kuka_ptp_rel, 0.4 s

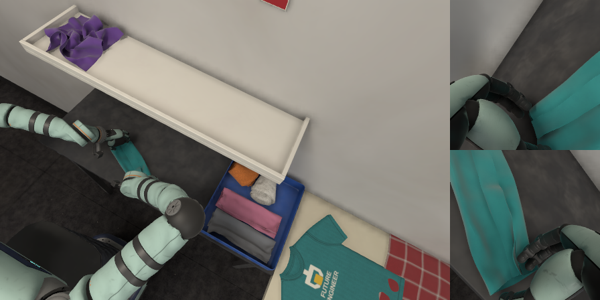R joints 109 49 -118 117 80 -57 115, 436 -116 832, -32 -1 -95, 95 4 -32, 39, tips 13 13 104, 18 65 106, 3 65 106. L joints 80 51 -82 103 64 -65 85, 549 97 841, -2 0 -100, -95 30 2, 46, tips 13 -10 104, 18 -68 105, 3 -69 105. Torso joints 217. Base. Camera 272 -413 1776, 45 11 -89, 45 -89 12

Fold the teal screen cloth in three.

R: PTP_REL {A1 -0.02, A2 0.01, A3 0.00, A4 -0.04, A5 0.01, A6 0.03, A7 -0.06}
R: GRIP(38.9)
L: PTP_REL {A1 -2.62, A2 1.12, A3 0.46, A4 -0.08, A5 -6.80, A6 11.93, A7 -12.77}
L: GRIP(49.4)
L: SET_thumb({thumb_x 0.0, thumb_y 1.3, thumb_z 0.0})
L: SET_index({index_x 0.0, index_y -2.0, index_z 0.0})
L: SET_middle({middle_x 0.0, middle_y -0.9, middle_z 0.0})
